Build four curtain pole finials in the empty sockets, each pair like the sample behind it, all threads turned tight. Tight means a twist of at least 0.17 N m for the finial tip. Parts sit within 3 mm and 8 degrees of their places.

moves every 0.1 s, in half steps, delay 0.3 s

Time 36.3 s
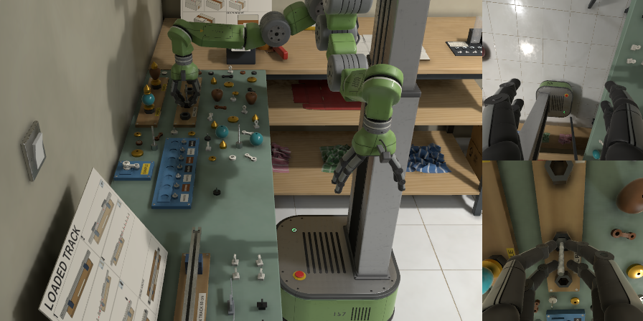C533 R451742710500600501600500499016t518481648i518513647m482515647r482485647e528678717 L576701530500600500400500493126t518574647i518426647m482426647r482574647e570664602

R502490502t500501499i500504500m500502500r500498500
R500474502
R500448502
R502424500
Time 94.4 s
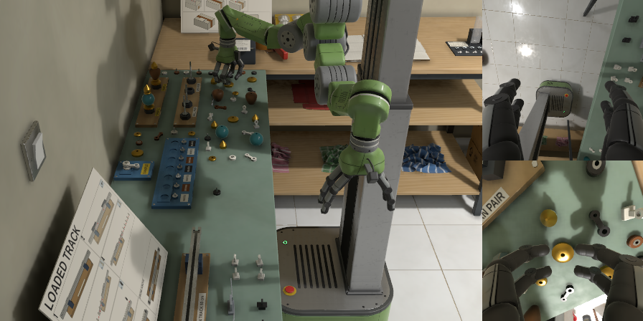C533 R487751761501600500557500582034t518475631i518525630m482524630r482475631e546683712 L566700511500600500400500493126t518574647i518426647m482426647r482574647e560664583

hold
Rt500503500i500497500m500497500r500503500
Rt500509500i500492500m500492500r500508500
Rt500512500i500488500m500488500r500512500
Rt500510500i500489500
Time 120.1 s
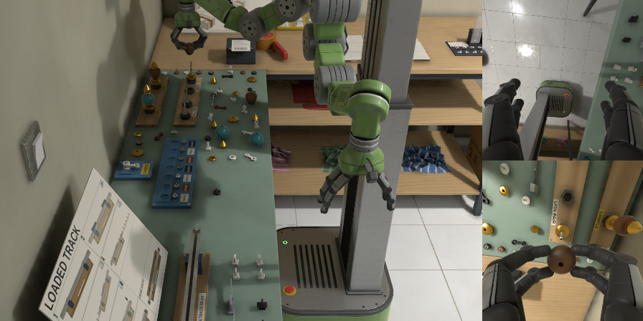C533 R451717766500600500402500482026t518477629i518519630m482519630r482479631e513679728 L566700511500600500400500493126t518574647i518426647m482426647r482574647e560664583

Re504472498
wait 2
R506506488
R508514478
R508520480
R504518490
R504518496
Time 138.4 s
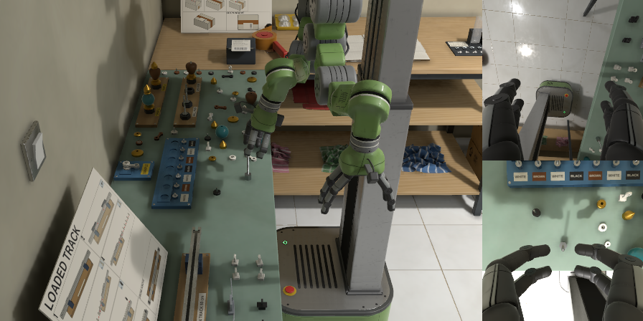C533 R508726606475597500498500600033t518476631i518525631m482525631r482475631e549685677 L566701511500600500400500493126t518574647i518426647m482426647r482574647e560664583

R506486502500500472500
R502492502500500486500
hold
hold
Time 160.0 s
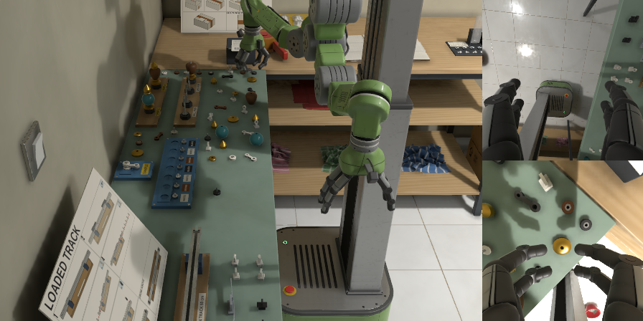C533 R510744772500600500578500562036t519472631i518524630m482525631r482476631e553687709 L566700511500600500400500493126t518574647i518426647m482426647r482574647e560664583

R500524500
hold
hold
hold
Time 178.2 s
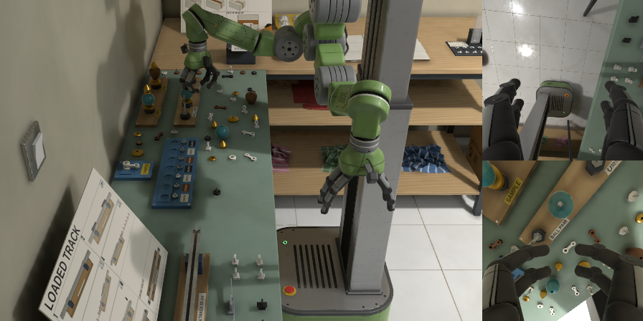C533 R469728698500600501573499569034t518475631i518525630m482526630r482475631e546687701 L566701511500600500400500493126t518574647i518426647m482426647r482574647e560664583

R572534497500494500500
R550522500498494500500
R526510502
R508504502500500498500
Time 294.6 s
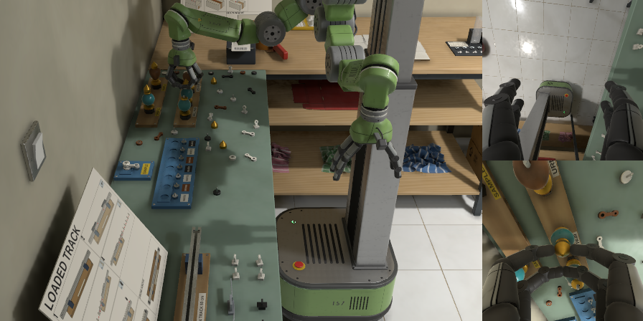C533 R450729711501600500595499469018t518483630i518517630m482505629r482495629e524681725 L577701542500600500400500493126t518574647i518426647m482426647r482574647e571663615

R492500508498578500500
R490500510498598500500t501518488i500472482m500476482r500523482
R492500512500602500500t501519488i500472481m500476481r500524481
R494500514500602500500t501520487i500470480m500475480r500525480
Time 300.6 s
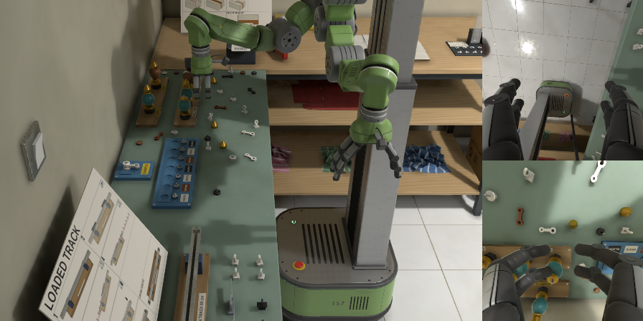C533 R469726686500600500518500402033t518476631i518524631m482525631r482476630e536685718 L577701542500600500400500493126t518574647i518426647m482426647r482574647e571663615

R524512460500430500500
R524512458500430500500
R522512458500430500500
R522510458498430500500
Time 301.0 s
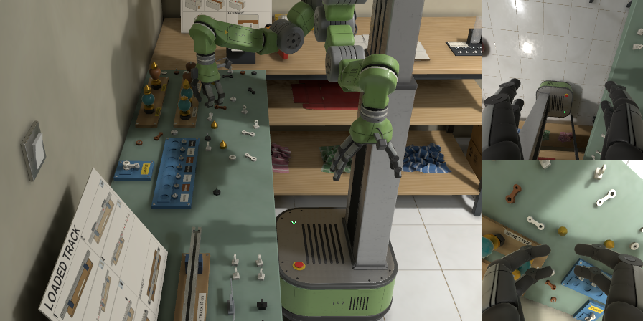C533 R474729677501600500564499423033t518476631i518524631m482525631r482476630e538684715 L577701542500600500400500493126t518574647i518426647m482426647r482574647e571663615

R524510458498430500500
R524510458498428500500
R524512458498428500500
R524512458498430500500
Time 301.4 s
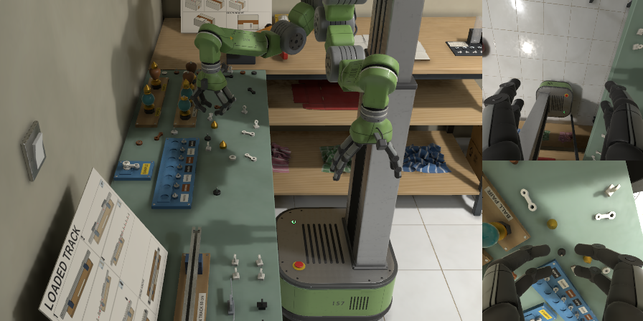C533 R479731668501600500593499464033t518476631i518524631m482525631r482476630e539684712 L577701542500600500400500493126t518574647i518426647m482426647r482574647e571663615

R524512458500430502500
R522510458500430502500
R524510458498430500500
R522510460498432500500
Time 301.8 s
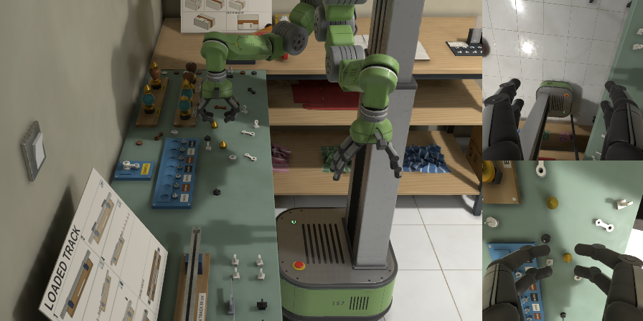C533 R483734659501600501599499516033t518476631i518524631m482525631r482476630e540683708 L577701542500600500400500493126t518574647i518426647m482426647r482574647e571663615

R522510464498436500500
R518508472500450500500
R512504480500466500500
R506502490498482500500
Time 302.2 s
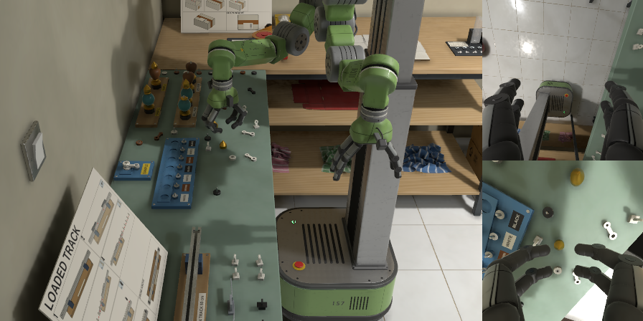C533 R488737650501600501579499561033t518476631i518524631m482525631r482476630e541682704 L577701542500600500400500493126t518574647i518426647m482426647r482574647e571663615

hold
hold
hold
R502514502
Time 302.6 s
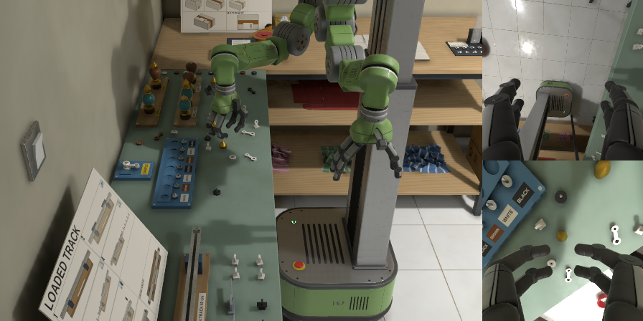C533 R489738647501600501568499573033t518476631i518524631m482525631r482476630e541681703 L577701542500600500400500493126t518574647i518426647m482426647r482574647e571663615

R500534502
R500550502
R500556502
R502548502
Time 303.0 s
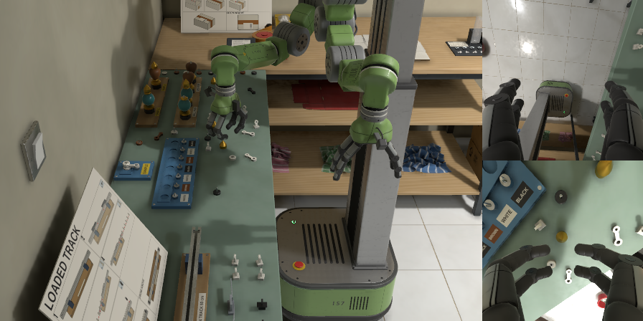C533 R489741647501600500569499573033t518476631i518524631m482525631r482476630e541682703 L577701542500600500400500493126t518574647i518426647m482426647r482574647e571663615

R502530502
R502514502
hold
hold
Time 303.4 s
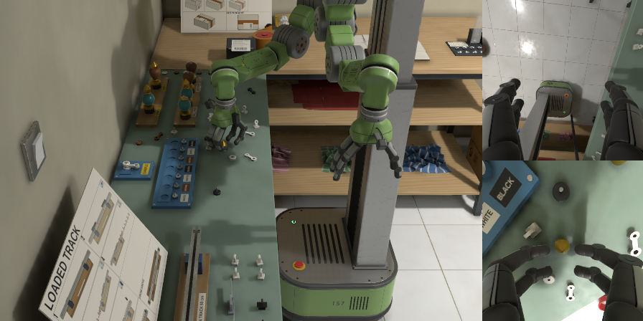C533 R489751647501600501569499573033t518476631i518524631m482525631r482476630e541684703 L577701542500600500400500493126t518574647i518426647m482426647r482574647e571663615

Rt500502500i500497500m500497500r500503500
Rt500508500i500491500m500492500r500505500
Rt500510500i500490500m500490500
Rt500503500i500495500m500495500r500505500
Rt500498500i500496500m500495500r500505500
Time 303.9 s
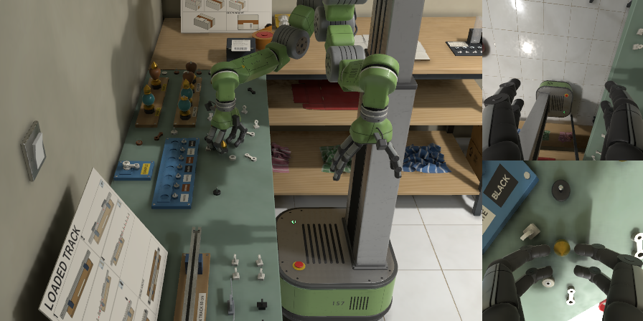C533 R489751647501600500569499573028t518478631i518522631m482522631r482478630e541684703 L577701542500600500400500493126t518574647i518426647m482426647r482574647e571663615

Rt500495499i500500499r500505500
R502500502t500499499i500496498m500497499r500502499
Rt500503498i500494497m500495497r500503498
Rt500507498i500490496m500492496r500507496
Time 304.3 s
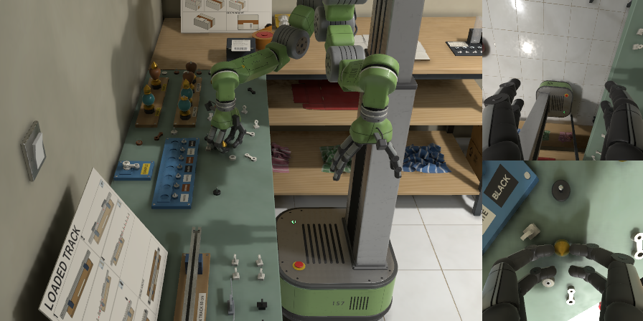C533 R489751647501600500569499573020t518480631i518516631m482515631r482484631e541684703 L577701542500600500400500493126t518574647i518426647m482426647r482574647e571663615

Rt500507498
Ri500491496m500494498
Rt500507497
Ri500490496r500501500
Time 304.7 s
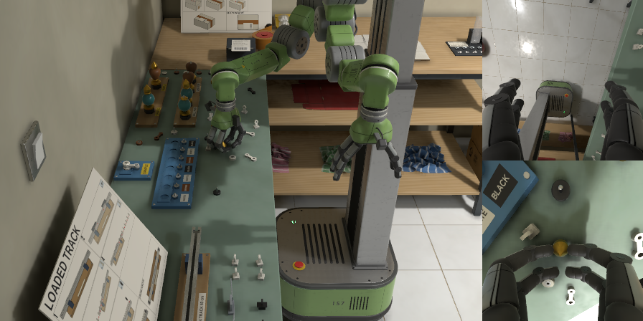C533 R489751647501600500569499573018t518481630i518515630m482508627r482490627e541684703 L577701542500600500400500493126t518574647i518426647m482426647r482574647e571663615

Rt500504498i500493497m500502501r500498501
Rt500503499i500495499m500505503r500496503
R502496502i500495498
R500482506500498500500
R494464514500492500500m500501500r500499500
R478450538500474500500
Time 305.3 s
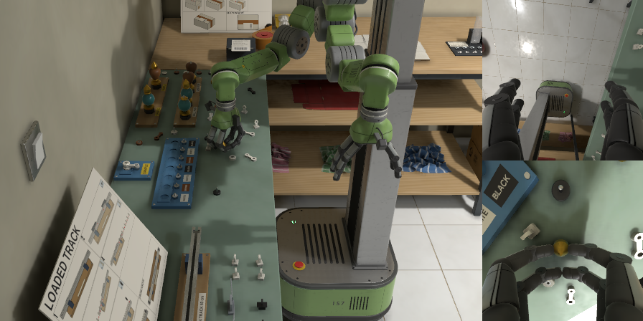C533 R489751647501600500569499573017t518482631i518515631m482508628r482489628e541684703 L577701542500600500400500493126t518574647i518426647m482426647r482574647e571663615

R463444562500456500500
R455446582500444500500
R449450590500438500500
R445454593502436500500i500494497m500499500
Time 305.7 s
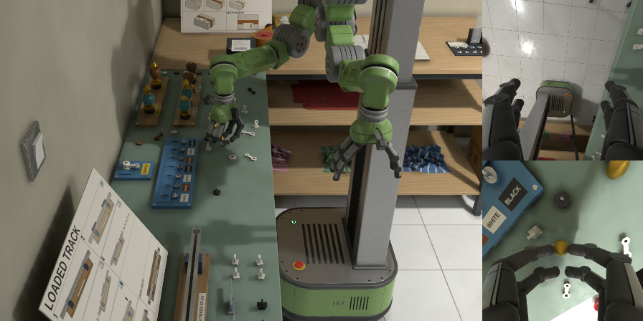C533 R486744652501600500559499581017t518482631i518515631m482510629r482488629e541683707 L577701542500600500400500493126t518574647i518426647m482426647r482574647e571663615

R445454593502434500500r500501500
R447454594502434500500t500504498
R447456594502434500500
R449456590500436502500
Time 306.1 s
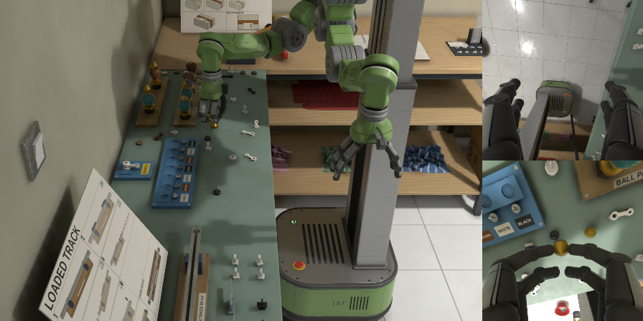C533 R475734670500600500519500598017t518481631i518515631m482510629r482488629e538679714 L577700542500600500400500493126t518574647i518426647m482426647r482574647e571663615

R451460586500440502500
R463468568502452500500
R474478548502466500500
R488488524502482500500t501503498
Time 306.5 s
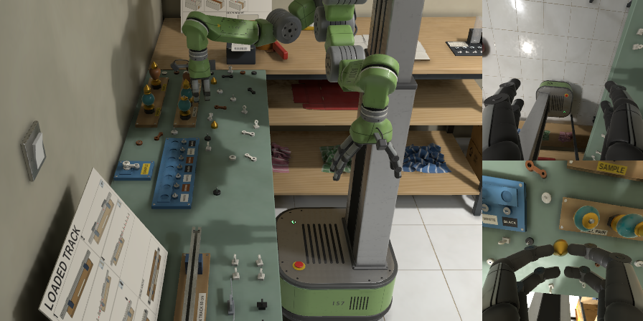C533 R464725689500600500472500596017t518481631i518515631m482509629r482488629e534674719 L577701542500600500400500493126t518574647i518426647m482426647r482574647e571663615

R498496510i500495497r500499500
hold
hold
R496502496500512502500
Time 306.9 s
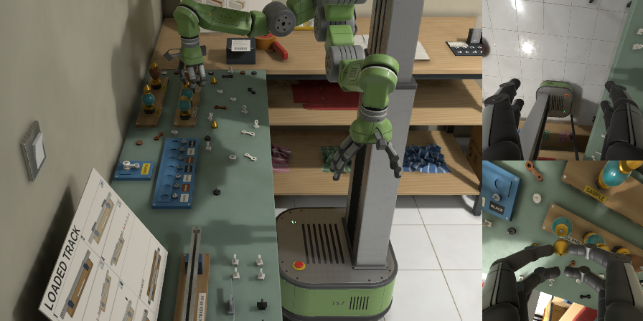C533 R459721697500600501453499588017t518481631i518515631m482509629r482489629e531671721 L577701542500600500400500493126t518574647i518426647m482426647r482574647e571663615

R490506492500524502500t499504498i500494497r500501500
R486510488500530500500
R486514488498530500500
R492518492498520500500t500504498
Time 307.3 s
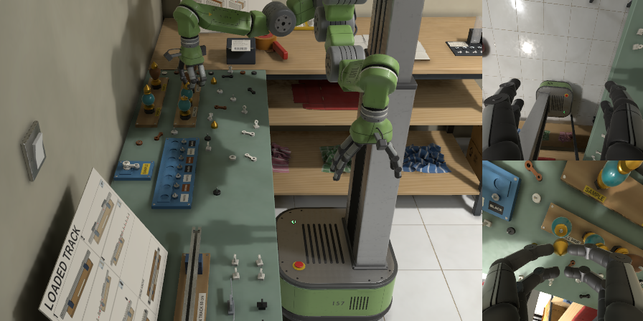C533 R458721697499600501458499591017t519481631i518514631m482509629r482488629e530672720 L577701542500600500400500493126t518574647i518426647m482426647r482574647e571663615

R498518498
R502516502500502502500
R502514504
R502508502
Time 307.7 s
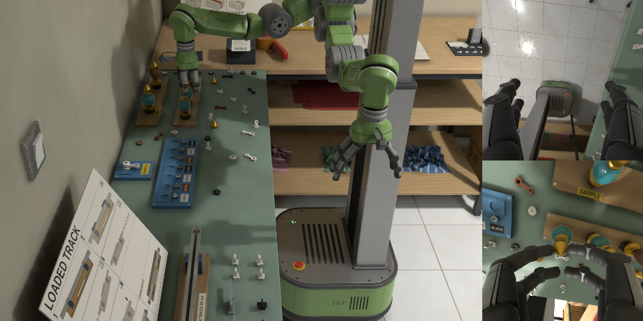C533 R456725694500600501474499597017t518481631i518514631m482509629r482489629e528673719 L577701542500600500400500493126t518574647i518426647m482426647r482574647e571663615

Ri500495497r500499500
R502502502
hold
R502502500500508500500i500494497r500501499
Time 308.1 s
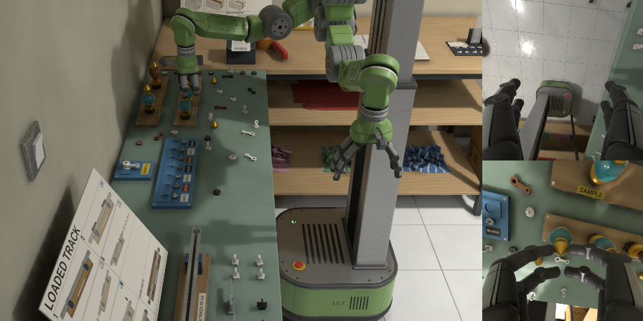C533 R456727695499600501475499597017t518481631i518515631m482509629r482489629e528674719 L577701542500600500400500493126t518574647i518426647m482426647r482574647e571663615

R504502496500550500500i500493497m500499499
R504500488500596500500t500504498r500502499
R502500484500620500500i500492497m500498499
R498500484498624500500
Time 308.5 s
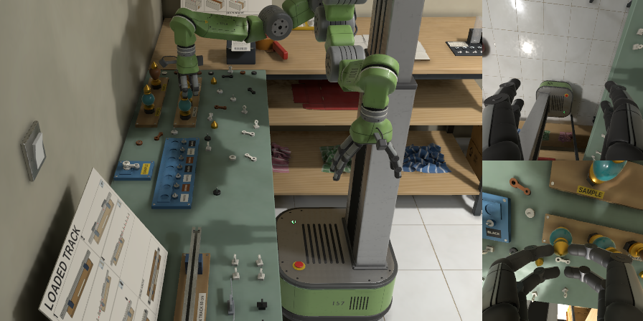C533 R456727694499600501488499599017t518482631i518515630m482509629r482488628e528674719 L577701542500600500400500493126t518574647i518426647m482426647r482574647e571663615

R494500486498624500500
R490500488500626500500
R486500490500626500500
R484500494498624500500i500494497m500501500r500499500
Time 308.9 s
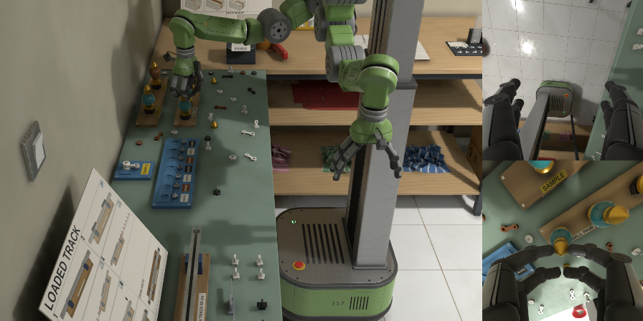C533 R455727690500600501569500573017t518481631i518515631m482508628r482490628e526676717 L577701542500600500400500493126t518574647i518426647m482426647r482574647e571663615

R484500498498624500500m500502501r500499501
R484500504498626500500t500504499i500494498
R484500508500626500500
R486500510500624500500
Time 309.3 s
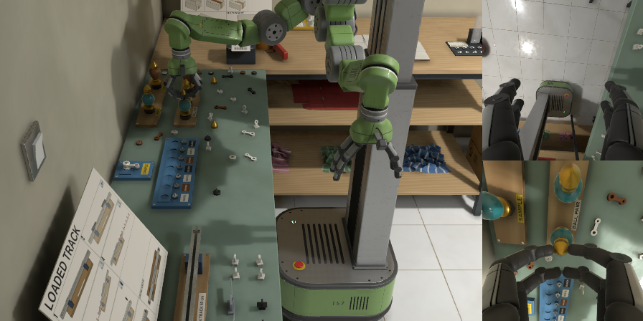C533 R452727689501600500600499492017t518481631i518515630m482508628r482489628e523677716 L577701542500600500400500493126t518574647i518426647m482426647r482574647e571663615

R488502514500624500500
R490502516500624500500
R494502518500624500500t500503498r500499500
R498502520500626502500i500495497
